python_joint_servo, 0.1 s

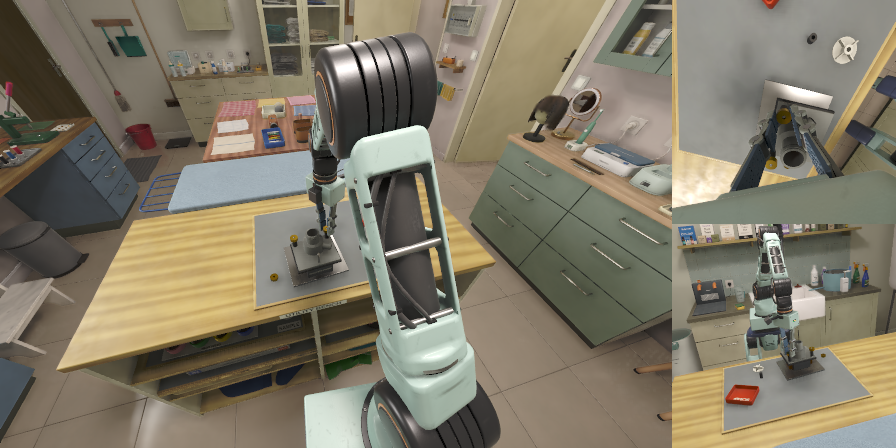R joints -17 30 -13 97 8 54 52, 535 69 122, 0 1 -100, -77 -64 -1, 24. Torso joints 368. Base. Camera 1 122 649, 71 -11 -69, -16 -99 0
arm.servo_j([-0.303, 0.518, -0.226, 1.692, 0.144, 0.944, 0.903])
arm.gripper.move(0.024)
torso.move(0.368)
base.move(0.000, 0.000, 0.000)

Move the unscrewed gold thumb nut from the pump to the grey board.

arm.gripper.move(0.018)
